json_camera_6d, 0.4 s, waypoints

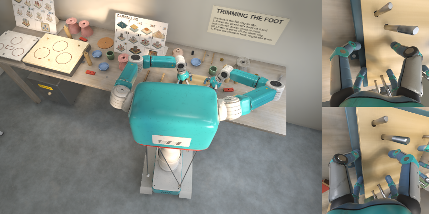R 340 -133 1492, -35 41 84, -46 -86 22, 82, tips 0 -49 123, 46 0 123, 0 46 123, -51 0 123. L 175 -173 1523, 24 55 80, 85 -51 9, 77, tips 0 51 123, 50 0 123, 0 -39 123, -51 0 123. Base. Camera 1256, 0 -52 -86
{"right": {"position": [0.340, -0.133, 1.492], "rotation": [-0.817, 0.306, -0.489, -0.456, -0.862, 0.223], "gripper": 0.082, "thumb": [0.000, -0.049, 0.123], "index": [0.046, 0.000, 0.123], "middle": [0.000, 0.046, 0.123], "ring": [-0.051, 0.000, 0.123]}, "left": {"position": [0.175, -0.173, 1.523], "rotation": [-0.463, -0.660, 0.592, 0.853, -0.513, 0.094], "gripper": 0.077, "thumb": [0.000, 0.051, 0.123], "index": [0.050, 0.000, 0.123], "middle": [0.000, -0.039, 0.123], "ring": [-0.051, 0.000, 0.123]}, "base": [0.000, 0.000, 0.000]}

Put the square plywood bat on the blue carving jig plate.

{"right": {"position": [0.351, -0.168, 1.428], "rotation": [-0.823, 0.312, -0.476, -0.461, -0.856, 0.236], "gripper": 0.089, "thumb": [0.000, -0.052, 0.123], "index": [0.051, 0.000, 0.123], "middle": [0.000, 0.052, 0.123], "ring": [-0.052, 0.000, 0.123]}, "left": {"position": [0.165, -0.216, 1.462], "rotation": [-0.467, -0.664, 0.584, 0.853, -0.511, 0.100], "gripper": 0.086, "thumb": [0.000, 0.052, 0.123], "index": [0.051, 0.000, 0.123], "middle": [0.000, -0.050, 0.123], "ring": [-0.052, 0.000, 0.123]}, "base": [0.000, 0.000, 0.000]}
